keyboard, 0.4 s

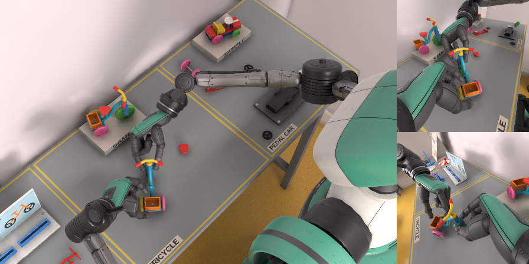R -49 1213 624, 11 61 -79, -99 6 -9, 8, tips 15 29 125, 16 60 126, 7 45 65, -10 43 58, -21 41 52. L -53 1228 533, 58 81 6, 10 1 -99, 30, tips 15 -16 124, 15 -77 125, 6 -44 69, -10 -41 61, -22 -41 54. Base. Camera 1277, 5 86 51, 100 -6 0

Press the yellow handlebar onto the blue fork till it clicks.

R> r1 q1 x8 L> r4 z2 index 0 -1 0 middle 0 1 4 ring 0 0 2 little 1 1 2
